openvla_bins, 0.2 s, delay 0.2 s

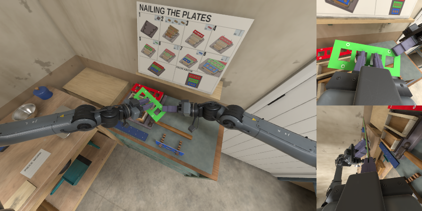R 34 17 543, -94 -3 34, 32 25 91, 2. L -50 -13 571, 70 -28 66, 65 65 -41, 25. Base. Head 8 58. Camera 729, 0 -53 -85

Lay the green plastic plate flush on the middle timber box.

128 128 128 128 128 128 60 128 128 128 128 128 128 1 128 128 128 128 128
